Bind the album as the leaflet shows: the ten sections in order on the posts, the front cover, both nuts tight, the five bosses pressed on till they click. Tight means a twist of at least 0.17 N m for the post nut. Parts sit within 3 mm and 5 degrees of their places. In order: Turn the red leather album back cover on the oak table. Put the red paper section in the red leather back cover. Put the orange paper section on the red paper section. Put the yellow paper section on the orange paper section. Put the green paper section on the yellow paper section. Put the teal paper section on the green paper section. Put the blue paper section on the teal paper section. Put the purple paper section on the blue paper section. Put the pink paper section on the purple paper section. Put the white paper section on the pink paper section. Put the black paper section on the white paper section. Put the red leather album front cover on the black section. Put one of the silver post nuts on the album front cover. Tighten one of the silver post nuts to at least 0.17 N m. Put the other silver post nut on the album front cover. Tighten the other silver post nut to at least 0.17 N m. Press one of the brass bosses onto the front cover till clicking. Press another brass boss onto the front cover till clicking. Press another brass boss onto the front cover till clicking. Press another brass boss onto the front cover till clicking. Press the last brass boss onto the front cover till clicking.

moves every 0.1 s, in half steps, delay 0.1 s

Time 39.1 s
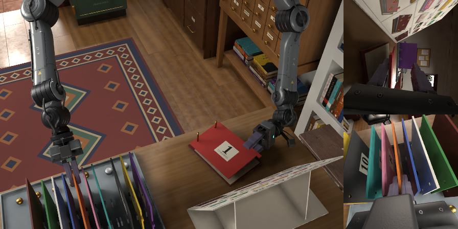C547 R420738395528564429407500464009e387655509 L559754435426509433483402507051e604679529

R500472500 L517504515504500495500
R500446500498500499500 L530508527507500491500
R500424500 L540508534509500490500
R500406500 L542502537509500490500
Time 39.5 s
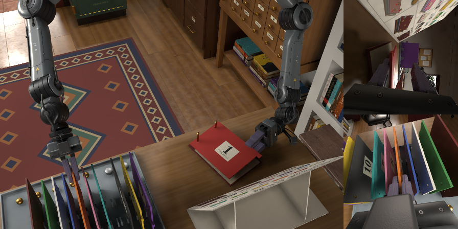C547 R420730395528564428407500464010e382651512 L564755439426515434478403503051e612676533

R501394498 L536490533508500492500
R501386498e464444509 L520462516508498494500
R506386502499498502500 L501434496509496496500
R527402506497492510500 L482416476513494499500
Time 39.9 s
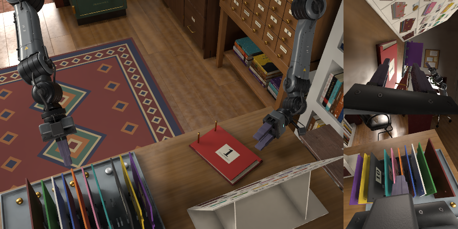C547 R420709396528564428407500464000e376642513 L570752445428522434473404497051e621670537

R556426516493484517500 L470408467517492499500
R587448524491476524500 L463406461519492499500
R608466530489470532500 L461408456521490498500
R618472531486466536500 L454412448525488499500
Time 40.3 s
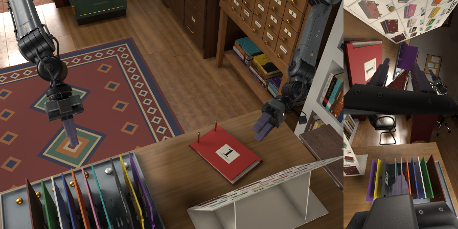C547 R431692399528564429412487454000e373636513 L564733438432531433472405484051e632659538

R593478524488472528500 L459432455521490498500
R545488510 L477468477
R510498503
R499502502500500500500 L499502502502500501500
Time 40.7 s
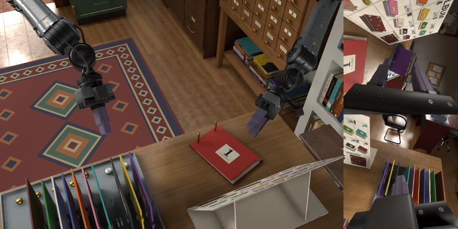C547 R450687404529564429427467441000e377638508 L557719430437542434472409469051e634654534

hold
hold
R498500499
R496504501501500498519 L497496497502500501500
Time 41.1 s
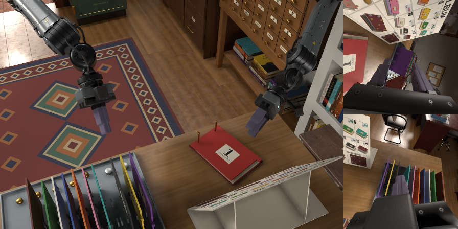C547 R450687404529564429427467441000e377638508 L557719430437542434472409468051e634654534

R485518502501504496500 L491488489504498499500
R468536502504508493500 L481474478509494498500
R449556504506512485500 L467460468517492499500
R434570504507516481500 L458448457521490498500
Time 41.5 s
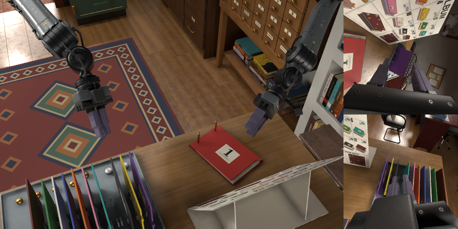C547 R446692404528564429424470442018e376639510 L554716427439545435473411464051e634654532

R428578507507518481500 L455444452523488498500
R429578507507516481500 L455442454524488496500
R432574506507516481500 L455442454524488496500
R436568505507516483500 L455444452524488496500
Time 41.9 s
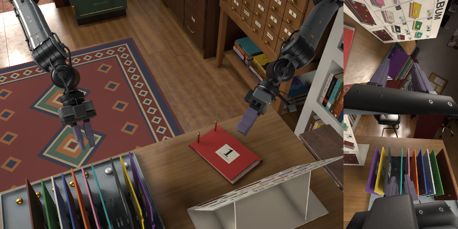C547 R432708405529564429414485451019e373642517 L545704418445556438475419448051e629653520

R440566506507514483500 L457444453523488498500
R446560506504512485500 L460446458521490498500
R460546503503510488500 L469460470518492497500
R475528501504508493500e502504499 L478474481511494499500
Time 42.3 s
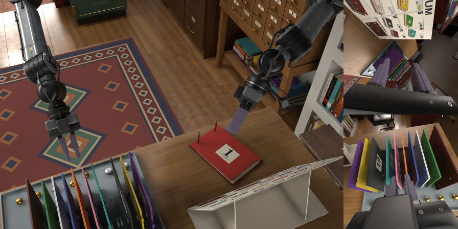C547 R417724407530564429408500461019e374647521 L534691407452568445479430431051e616649500

R489514501 L490488491506498500500
hold
L500500500500500500500
hold
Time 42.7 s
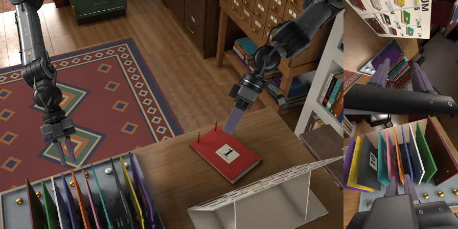C547 R415726407529564429407502464019e374647520 L533688405453571447480433428051e614648498

R500502500
R501508498499500502500
R504518493
R509528484499500502500
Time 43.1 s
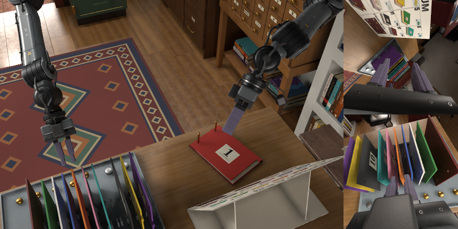C547 R415728406529564429407501463019e375648519 L533689405453571447480433428051e614648498

R511534476
R516536467499500502500
R514534464
R512526472
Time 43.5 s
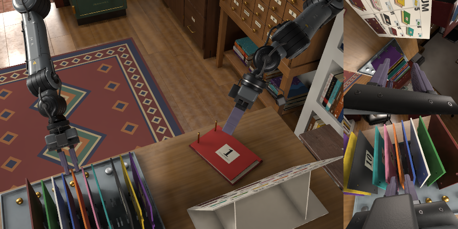C547 R417734401528564429407500463019e381652515 L533689405453571447480433428051e614648498

R507518483
R502508492
hold
hold
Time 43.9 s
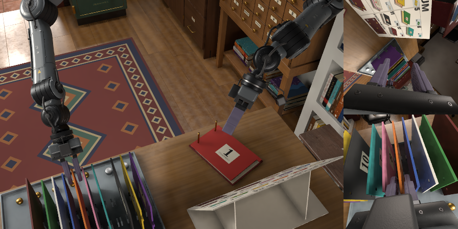C547 R419738397528564429407500463019e386655511 L533689405453571447480433428051e614648498

R498500499
hold
R500500500500500500481 L500500500500500500490
hold
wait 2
